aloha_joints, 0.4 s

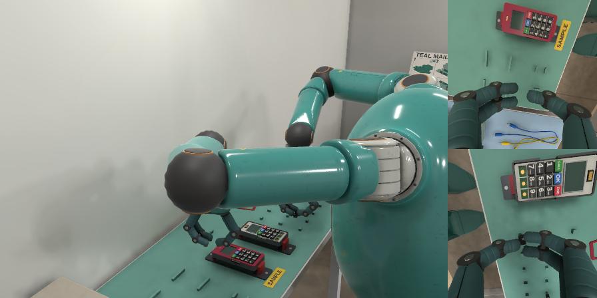R joints 85 48 -88 131 -105 77 -74, 286 -87 860, 0 1 -100, 100 -6 0, 3, tips 0 -11 130, 12 10 131, -12 7 130. L joints 88 81 -82 129 -87 76 -105, 347 249 940, -1 0 -100, -99 -14 1, 12, tips 0 15 130, 12 -14 130, -12 -14 130. Torso joints 481. Base. Camera -147 1015 1555, 48 -79 -39, -86 -51 -2
[1.527, 1.418, -1.428, 2.257, -1.526, 1.333, -1.841, 0.09, 0.000, 0.015, 0.130, 0.012, -0.014, 0.130, -0.012, -0.014, 0.130, 1.486, 0.834, -1.528, 2.286, -1.830, 1.346, -1.296, 0.02, 0.000, -0.011, 0.130, 0.012, 0.010, 0.131, -0.012, 0.007, 0.130, 0.481, 0.000, 0.000, 0.000]

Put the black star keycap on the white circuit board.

[1.528, 1.417, -1.428, 2.257, -1.526, 1.333, -1.839, 0.09, 0.000, 0.016, 0.130, 0.012, -0.014, 0.130, -0.012, -0.014, 0.130, 1.532, 0.536, -1.510, 2.042, -1.798, 1.367, -1.195, 0.00, 0.000, -0.009, 0.128, 0.012, 0.006, 0.129, -0.012, 0.008, 0.130, 0.481, 0.000, 0.000, 0.000]
